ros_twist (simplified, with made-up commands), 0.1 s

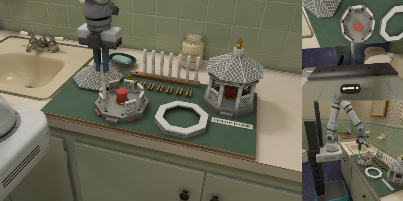R 352 -170 996, 0 0 -100, 5 -100 0, 11. Base. Camera -342 -560 1413, 78 27 -56, 34 -94 2

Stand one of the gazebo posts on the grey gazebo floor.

twist: {linear: {x: 0.003, y: 0.002, z: -0.113}, angular: {x: 0.00, y: 0.00, z: 0.00}}
gripper: {position: 0.000}
cmd_vel: {linear: {x: 0.000, y: 0.000}, angular: {z: 0.00}}
